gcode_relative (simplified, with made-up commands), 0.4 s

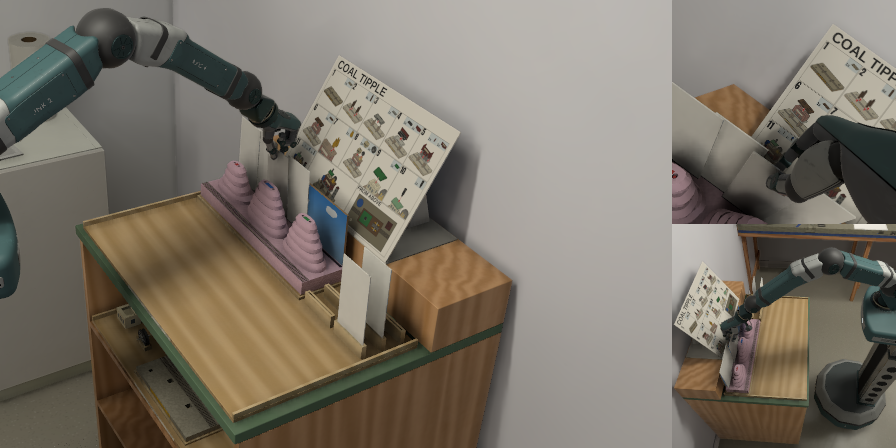R 757 270 201, 3 17 -98, 99 13 5, 0, tips 17 37 124, 17 54 125, 6 45 63. Camera -8 -1338 1161, 42 73 -54, 89 -46 7

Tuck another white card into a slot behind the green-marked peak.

G91 G1 X-1.6 Y-25.9 Z30.5 A-0.5 B-0.1 C-1.0 S10.5
M100 (thumb) -1.0 -5.1 0.0
M100 (index) -1.8 7.8 -0.2
M100 (middle) 0.0 -0.8 8.6
